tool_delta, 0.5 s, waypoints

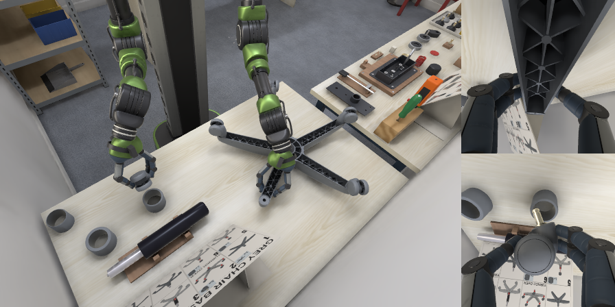R -241 696 377, 17 94 -30, 66 12 75, 43, tips 0 -30 145, 12 30 147, -12 30 147. L 166 794 395, -27 79 -55, 90 0 -44, 29, tips 0 23 145, 12 -23 146, -12 -23 146. Base. Camera 855, 4 83 56, 100 -4 0

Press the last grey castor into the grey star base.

R397603506488453506485t500522493i500479494m500479494 L522429484525500533485t500477491i500518494m500518493 B500500500
